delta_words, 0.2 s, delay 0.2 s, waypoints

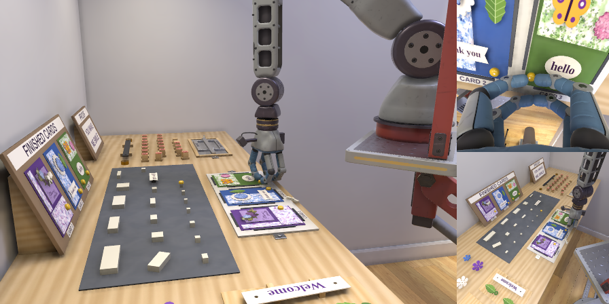R 107 348 1046, 1 100 0, -44 1 90, 8, tips 18 -14 131, 18 10 131, -18 6 130, -18 -6 130. Base. Camera 351, 0 24 97, 100 0 0

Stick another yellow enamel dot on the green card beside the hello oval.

R right 2 down 6 away 4 tipaway 0 close 8t500503498i500494497m500496498r500504497 B500500500
